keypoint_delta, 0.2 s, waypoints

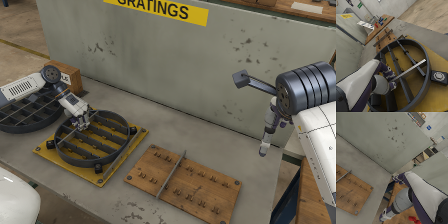R 263 398 427, 0 100 0, 45 0 89, 96, tips 15 -12 123, 21 106 124, 4 106 125, -13 107 122, -28 104 102. L -303 700 740, 6 100 -2, -90 6 43, 1, tips 15 -39 124, 23 -55 125, 7 -55 125, -10 -43 56, -22 -42 51. Camera 734, 4 63 78, 100 -7 0

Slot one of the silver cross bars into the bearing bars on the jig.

R500500500 L500501500504499498496500502t500502500i500499500m500499500r500500500l501501501
